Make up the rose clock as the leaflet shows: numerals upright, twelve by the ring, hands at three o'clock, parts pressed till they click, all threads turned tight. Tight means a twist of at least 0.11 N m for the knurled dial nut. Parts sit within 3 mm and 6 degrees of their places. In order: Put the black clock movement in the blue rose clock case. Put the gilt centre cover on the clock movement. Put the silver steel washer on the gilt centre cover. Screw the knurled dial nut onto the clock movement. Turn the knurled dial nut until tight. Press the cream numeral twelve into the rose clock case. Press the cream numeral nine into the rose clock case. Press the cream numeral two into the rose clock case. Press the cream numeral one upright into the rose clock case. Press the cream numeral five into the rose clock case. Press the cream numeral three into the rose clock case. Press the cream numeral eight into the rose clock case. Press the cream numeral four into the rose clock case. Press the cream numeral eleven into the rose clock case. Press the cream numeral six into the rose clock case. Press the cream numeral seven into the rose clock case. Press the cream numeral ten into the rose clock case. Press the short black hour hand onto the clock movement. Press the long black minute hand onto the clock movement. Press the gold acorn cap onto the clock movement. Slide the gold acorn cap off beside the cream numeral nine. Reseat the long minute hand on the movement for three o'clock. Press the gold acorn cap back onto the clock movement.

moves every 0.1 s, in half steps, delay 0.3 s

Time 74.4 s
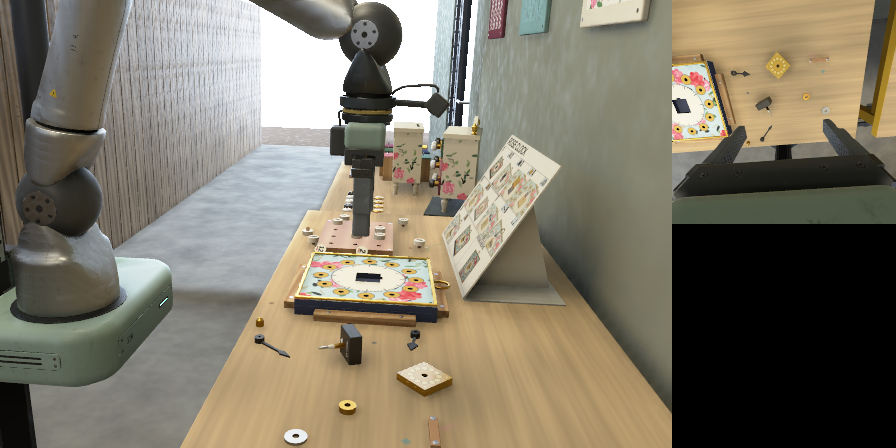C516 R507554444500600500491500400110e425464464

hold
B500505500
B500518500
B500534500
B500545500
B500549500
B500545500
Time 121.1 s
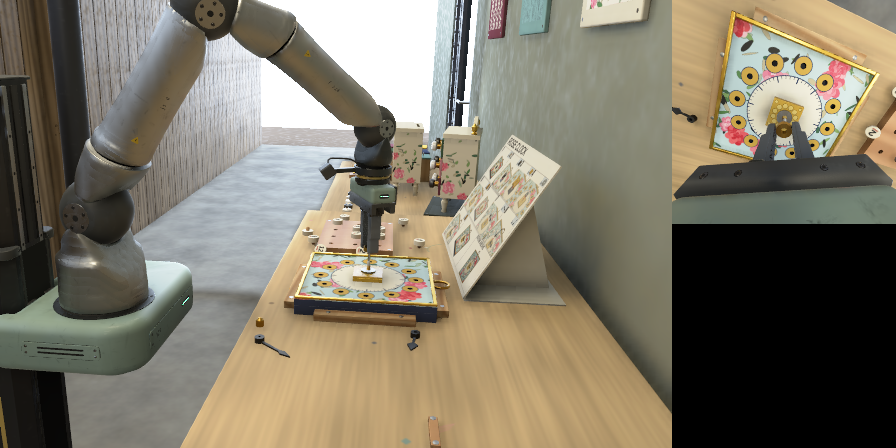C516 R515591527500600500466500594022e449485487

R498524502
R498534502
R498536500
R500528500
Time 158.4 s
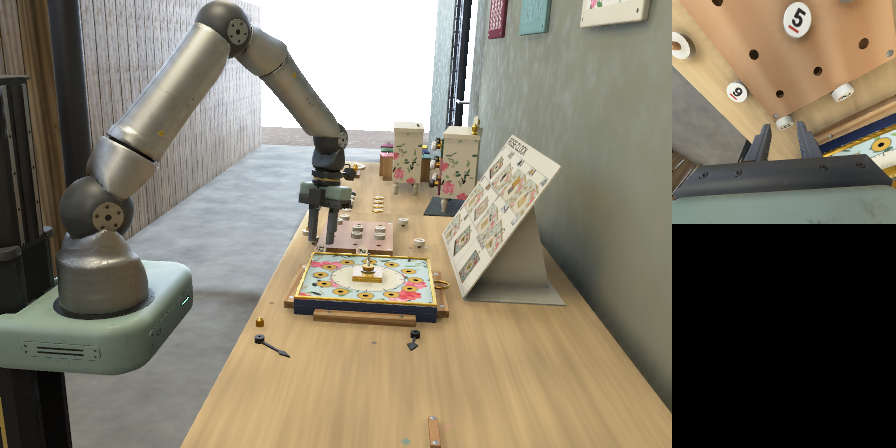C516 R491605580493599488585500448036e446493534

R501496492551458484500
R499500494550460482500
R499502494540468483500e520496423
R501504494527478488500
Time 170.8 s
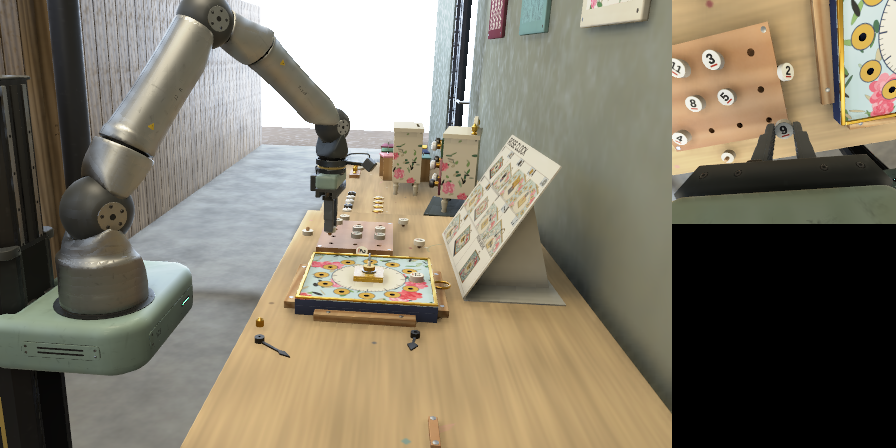C516 R498597581500600500479501402025e439489534

R556506412500508500500
R546512426500508500500
R532514449
R518514471
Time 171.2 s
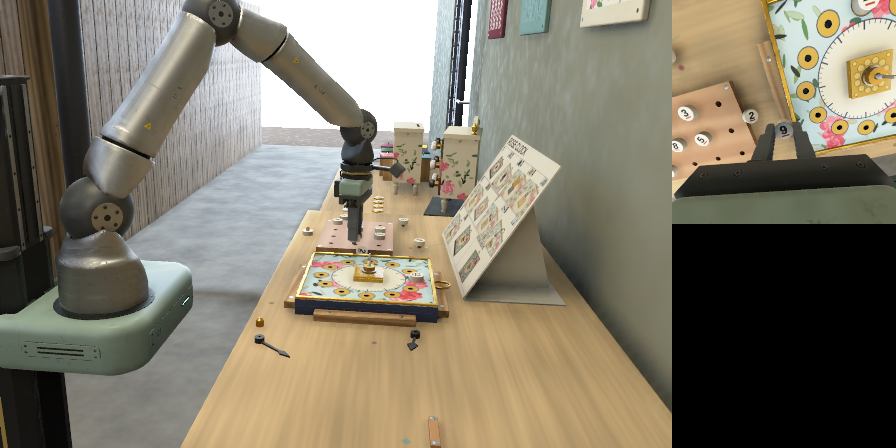C516 R510597560500600500473500404025e443487526

R507510489
hold
hold
hold
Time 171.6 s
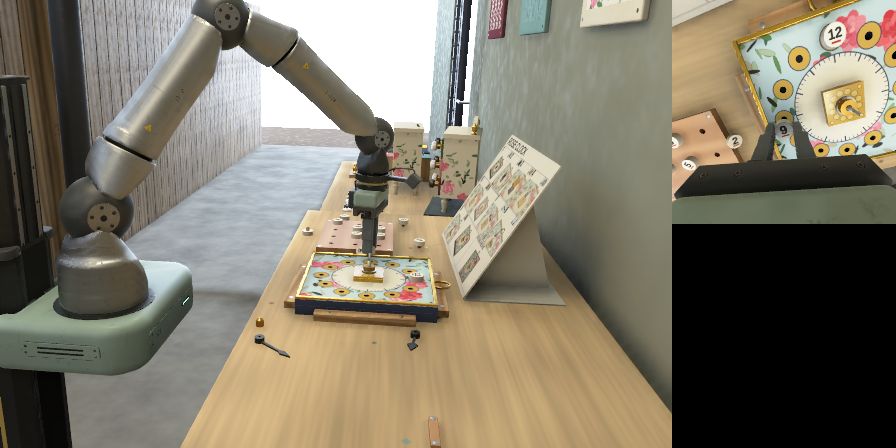C516 R517599550500600500471500404025e448489522

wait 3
R504508500500502500500
R508516499
R506518499
R502516500
R500516500
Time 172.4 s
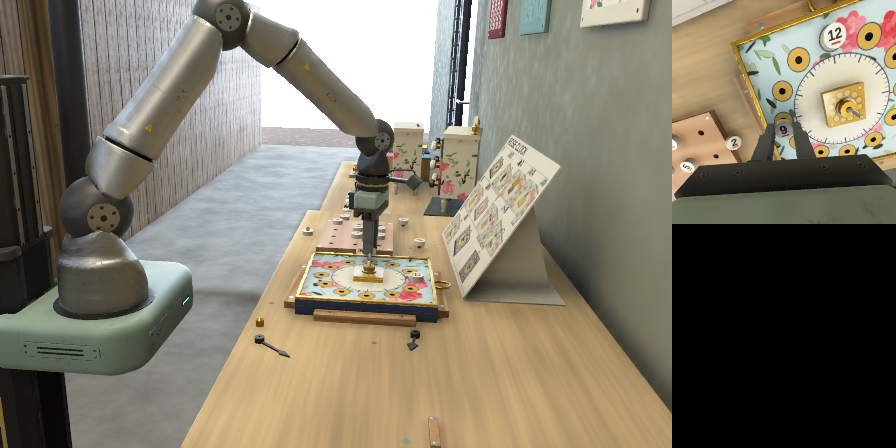C516 R517600550500600500470500405025e448489523

R500514500
R500514500
R500516500
hold
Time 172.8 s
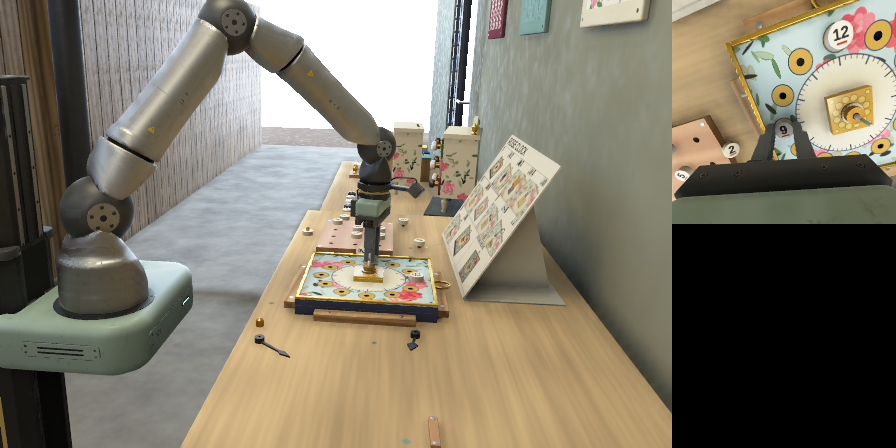C516 R518604550500600500470500405025e450491524

hold
R502508500
R502502500
R502498500
R502496500
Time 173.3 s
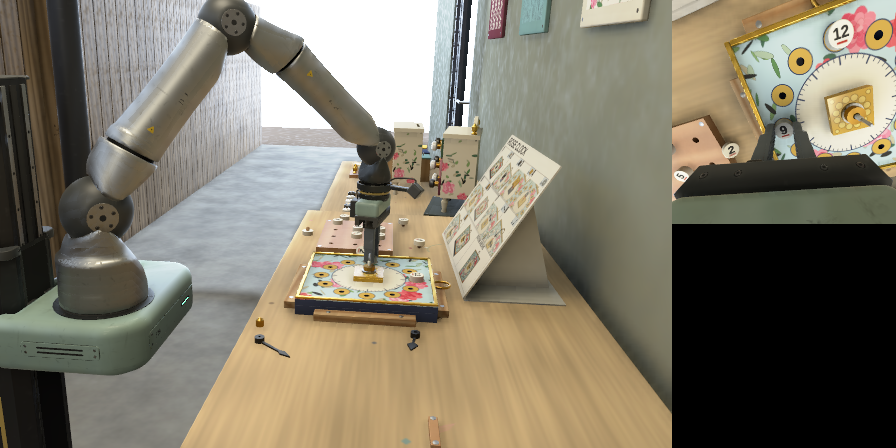C516 R518604550500600500470500405025e450491524

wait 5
R502496500500500498510
R502496500500500498508
hold
hold
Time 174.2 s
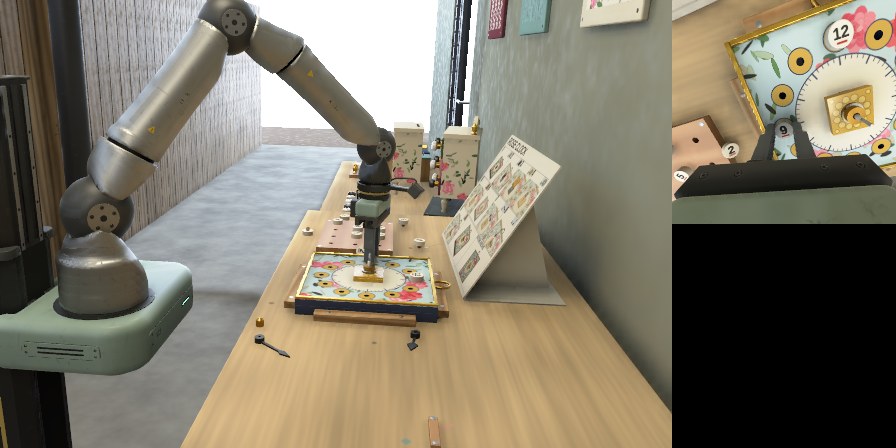C516 R518604550500600500470500405026e450491524

R498494502500502500500
R498482504502506500500
R497474512510520501500
R498474524522538502500
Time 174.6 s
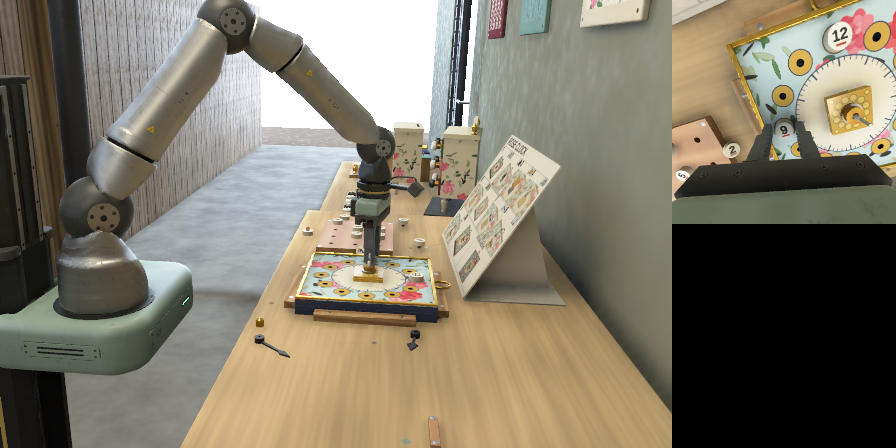C516 R518603550501600500470500405033e450491523

R495480536530554504500
R494486544535564509500
R492492547539568513503
R494496546541568517500
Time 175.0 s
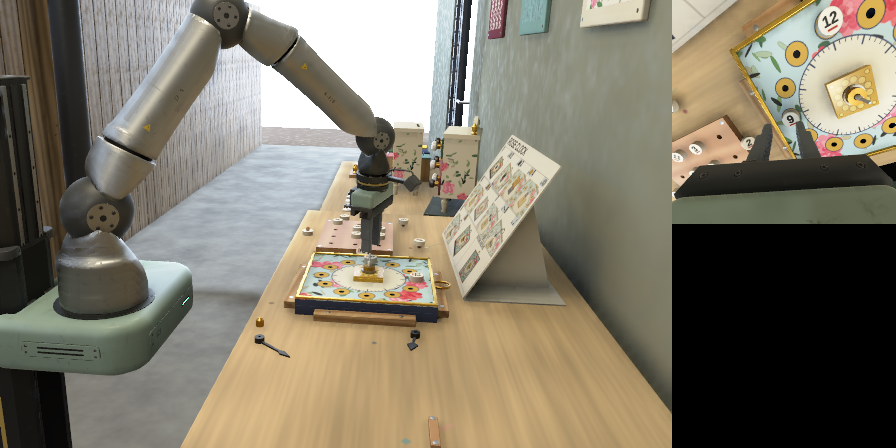C516 R517598554501599511450510414033e448488521

R494502546540566523500
R494508546540564527500
R492514546540560531500e521510488
R495520542538552531500
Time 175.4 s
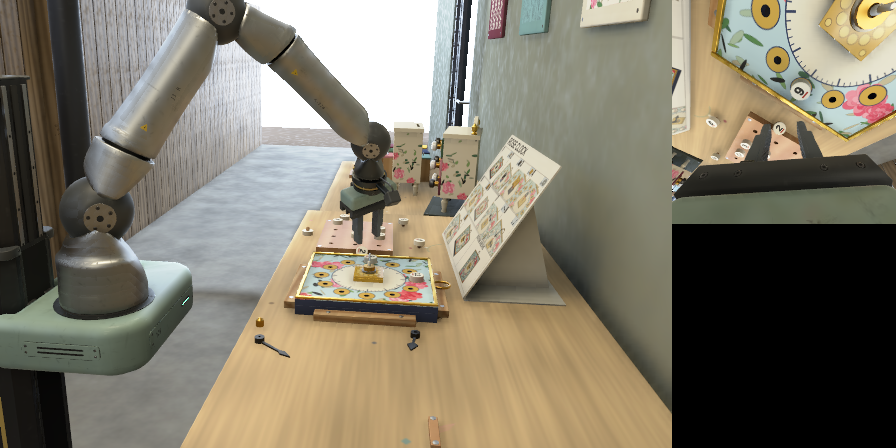C516 R516597564503592539413522455036e447487517

R497524532530540525500
R498526518519524518500
R497518510509510509500
hold
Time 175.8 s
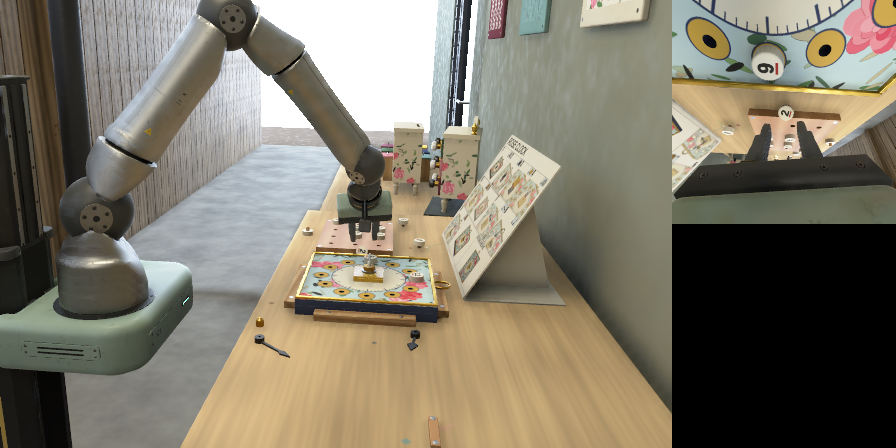C516 R514600573505579562400506500036e452489514

hold
R500500500500500500500
hold
hold
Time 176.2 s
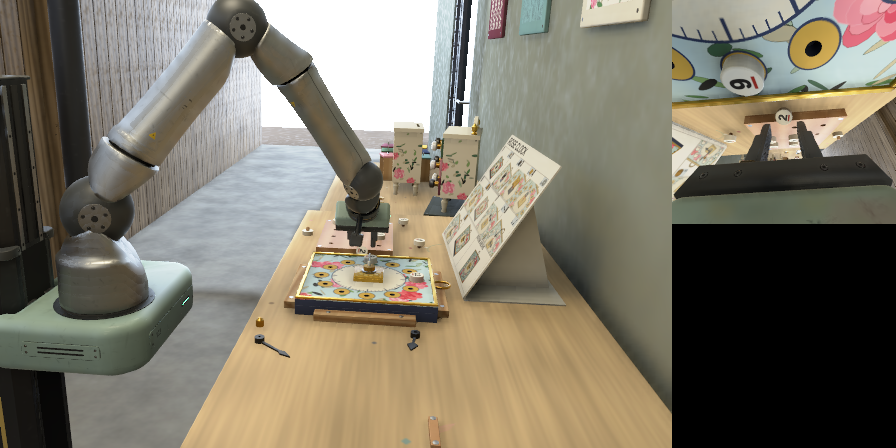C516 R514603575505575566400500508036e456492512

hold
R499512506500496500500
R499526510500492500500
R501532512
R501526510
R499516506
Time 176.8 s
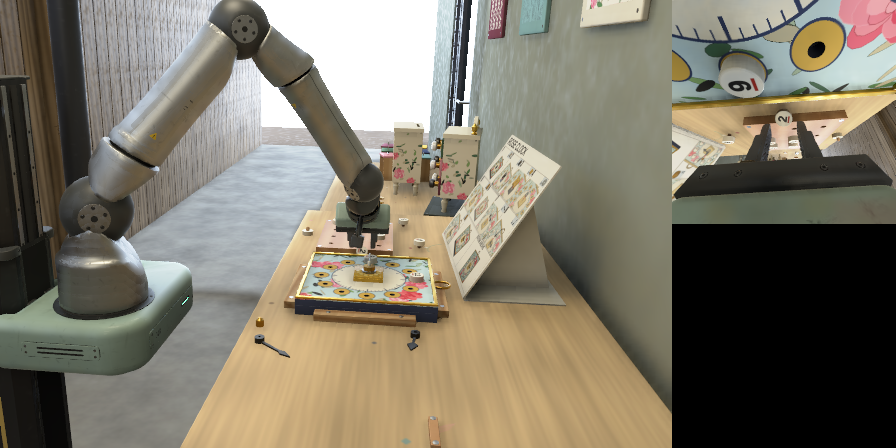C516 R514605576504575566400500506036e457492513

hold
hold
R500500500500500500464
hold
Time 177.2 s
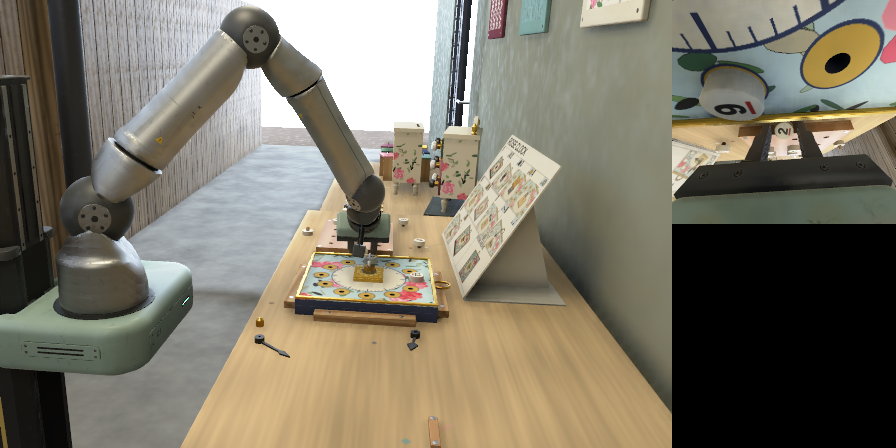C516 R514610578503575566400500504036e461496514

hold
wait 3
R500488498
R501472494498500500500
R502450480494498499500
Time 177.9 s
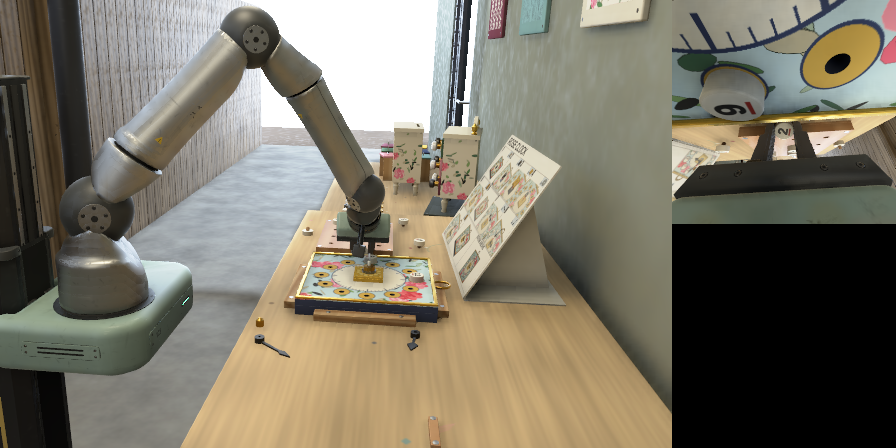C516 R514610578503575566400500504026e461496514

R505434464490498499500
R509430437482496498500
R513440415474494498500
R516454401470494497500
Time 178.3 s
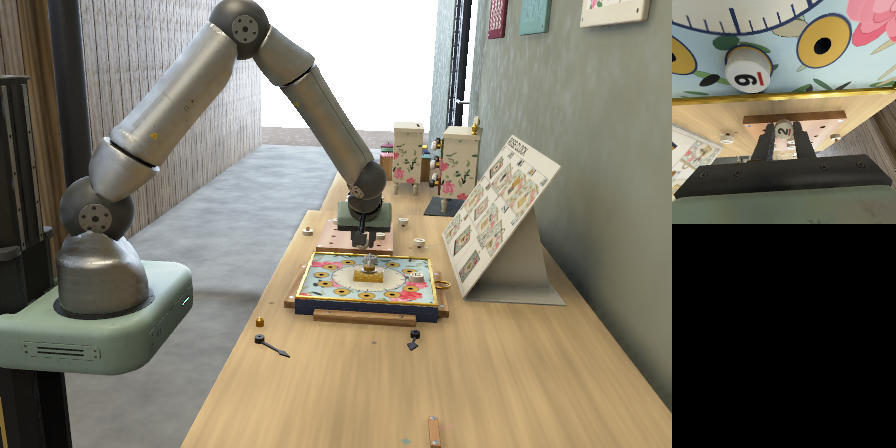C516 R515602574503577564400500503026e457492513

R519466395468494497500
R517480391468492497500
R517488389466492497500
R519498387466492499500
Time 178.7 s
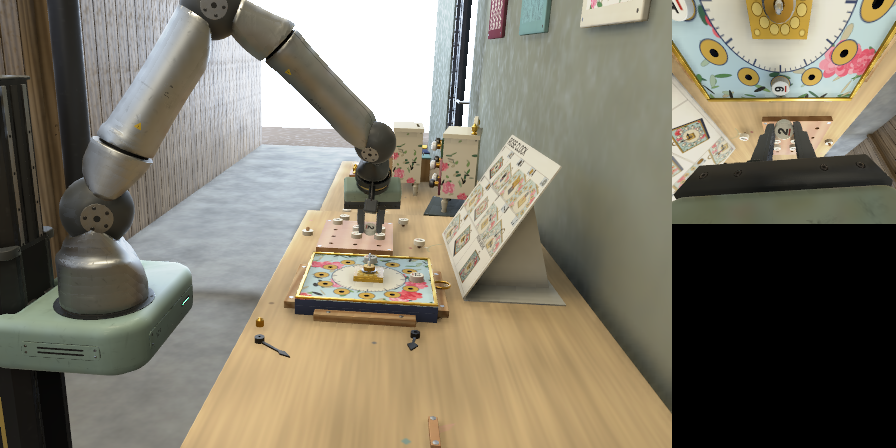C516 R517590555502588548400503499026e446485511

R517506389466492499500
R519518391468492499500
R517528395468492501500
R516540409472492502500
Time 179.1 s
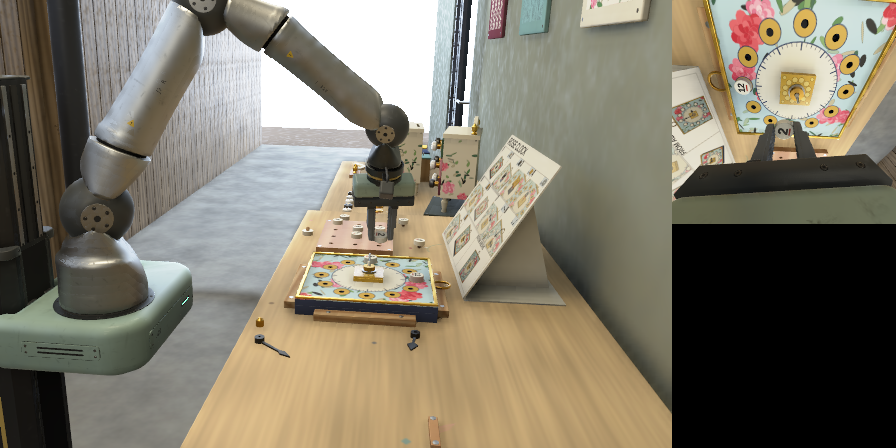C516 R521588531501597526400503493026e444483510

R512548429478494500500
R506544456486496499500
R502532482
R500516498
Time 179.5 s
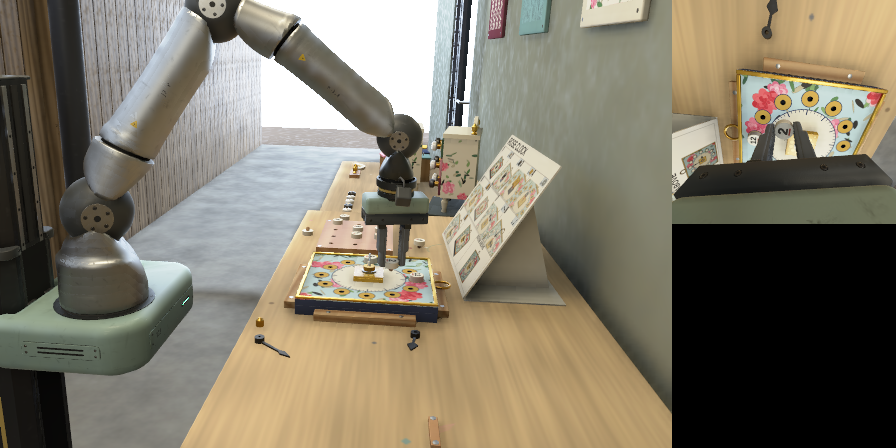C516 R525594510500600504401500486026e448486510

hold
hold
R500500500
hold
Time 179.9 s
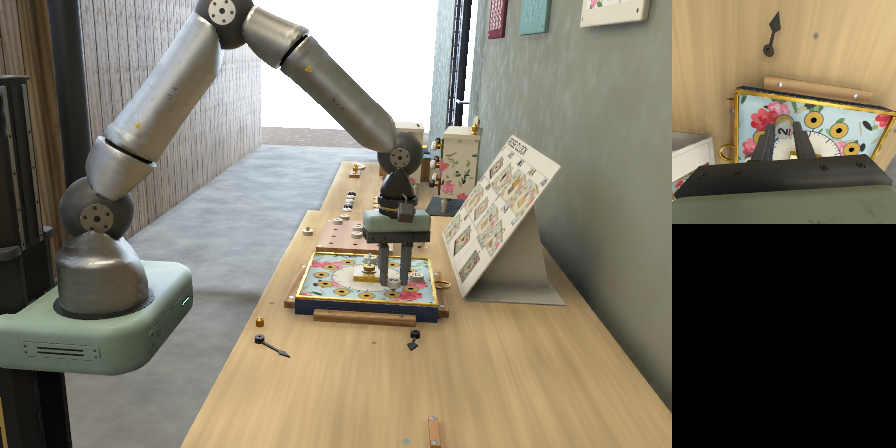C516 R525600506500600500401500485026e452488511

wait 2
R500508500
R500516500500502500500
R500518500
R500516500
R500510500
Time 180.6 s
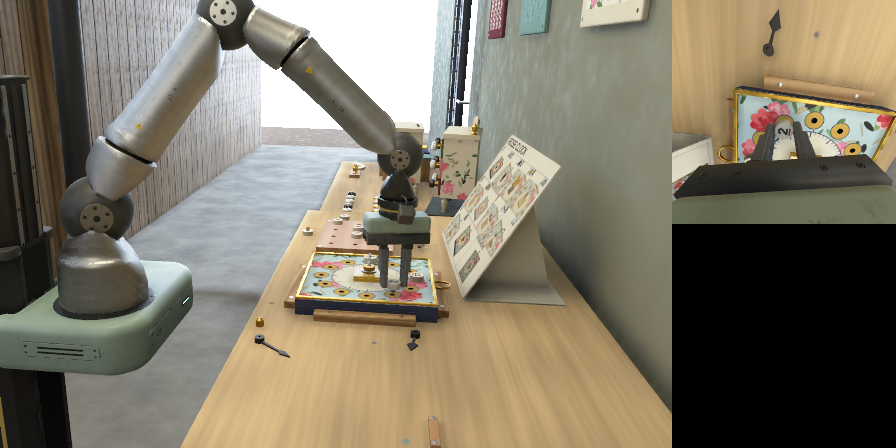C516 R525602506500600500401500486026e452489511

hold
hold
R500506500
R500510500
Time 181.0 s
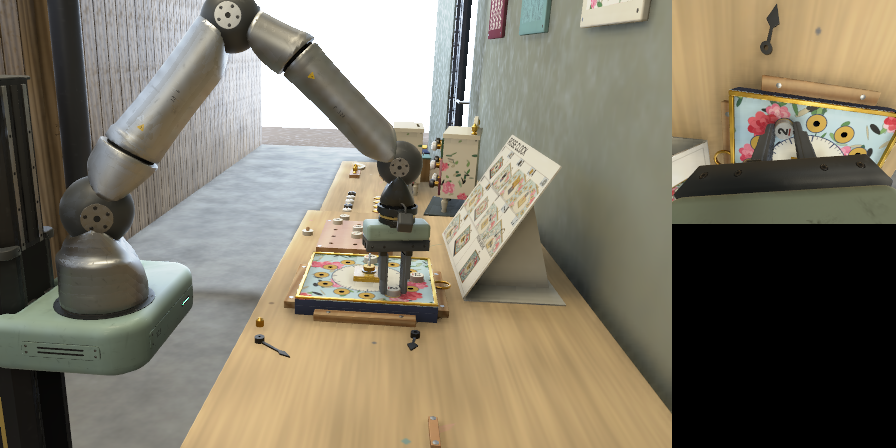C516 R525604506500600500401500486026e454490511

R500514500
R500516500
R500518500500500502500
R500514498
R500508498
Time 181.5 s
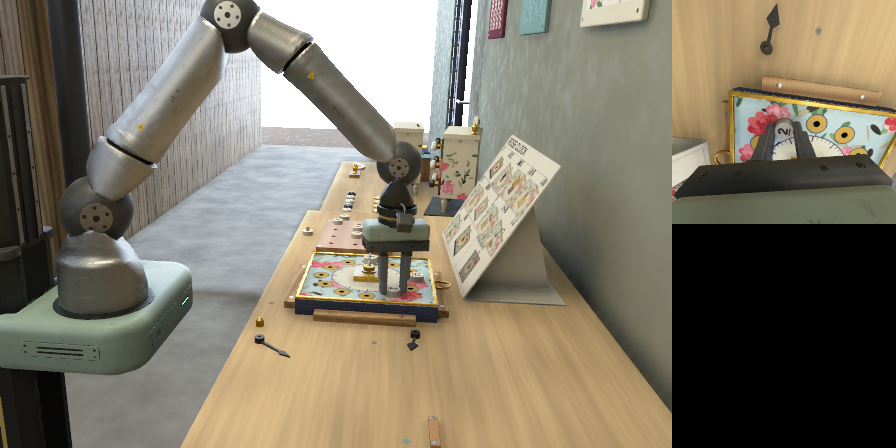C516 R525605506500600500401500486026e454490511

R500502498
R500498500
hold
R500496498
